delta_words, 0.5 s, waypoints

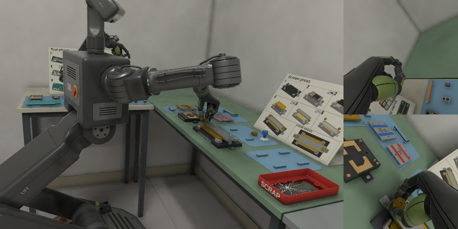R 179 351 1176, 1 100 -1, 72 0 69, 18, tips 17 30 124, 23 62 124, 5 65 125, -10 40 60, -21 40 54. L -282 173 1602, 17 94 30, -49 34 -80, 0, tips 33 -78 94, 29 -110 121, 5 -40 64, -10 -37 59, -22 -38 55. Base. Camera 403, 2 28 96, 100 -8 0

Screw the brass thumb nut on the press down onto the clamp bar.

R right 1 up 1 tipaway 1 cw 64 tipright 1 close 15t498515495i499494498m500490496r500501497l500501497 L right 1 away 1t500500501i500500500m500500500r500500500l500500500 B500500500
